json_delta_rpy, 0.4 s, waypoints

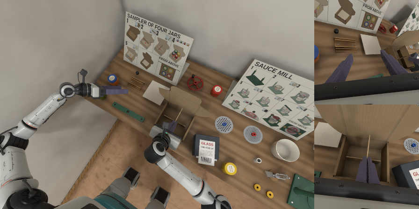R 531 11 886, 64 0 -76, 0 -100 0, 2. L 553 348 911, 60 -55 -58, -13 -79 61, 86. Base. Camera 380 -29 1624, 25 22 -94, 50 -86 -6

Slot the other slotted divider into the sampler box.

{"right": {"position": {"x": 0.6, "y": -0.7, "z": -4.0}, "rotation": {"roll": 0.3, "pitch": 0.2, "yaw": 0.2}, "grip": 0.00}, "left": {"position": {"x": 31.7, "y": 98.5, "z": -10.3}, "rotation": {"roll": 25.7, "pitch": 1.3, "yaw": -4.6}}, "base": {"forward": 0.1, "left": 0.0, "turn_left": 0.0}}
